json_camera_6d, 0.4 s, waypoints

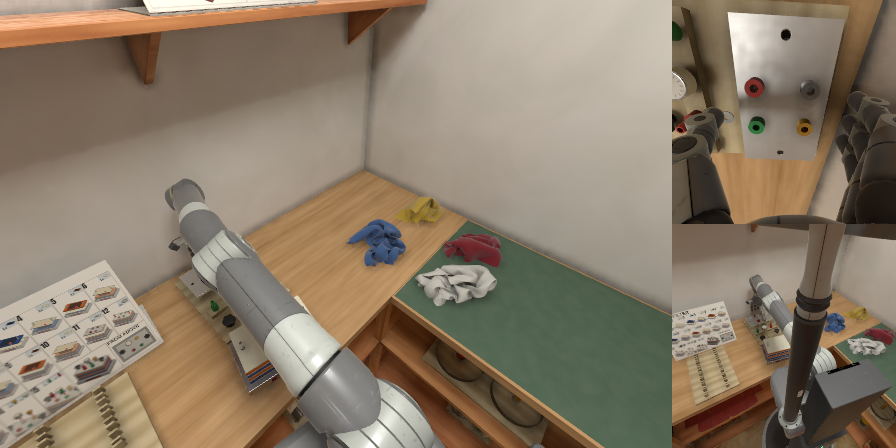R -444 127 1023, 0 75 66, -75 -43 50, 146, tips 0 -86 176, 30 83 178, 0 83 178, -30 83 178. Base. Head -35 41. Camera 1719, 0 -75 -66
{"arm": {"position": [-0.444, 0.127, 1.023], "rotation": [-0.661, 0.495, -0.564, -0.750, -0.435, 0.498], "gripper": 0.146, "thumb": [0.000, -0.086, 0.176], "index": [0.030, 0.083, 0.178], "middle": [0.000, 0.083, 0.178], "ring": [-0.030, 0.083, 0.178]}, "base": [0.000, 0.000, 0.000], "head": [-0.604, 0.720]}

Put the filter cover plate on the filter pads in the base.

{"arm": {"position": [-0.444, 0.160, 1.050], "rotation": [-0.661, 0.495, -0.564, -0.751, -0.435, 0.497], "gripper": 0.146, "thumb": [0.000, -0.086, 0.176], "index": [0.030, 0.083, 0.178], "middle": [0.000, 0.083, 0.178], "ring": [-0.030, 0.084, 0.178]}, "base": [0.000, 0.000, 0.000], "head": [-0.603, 0.720]}
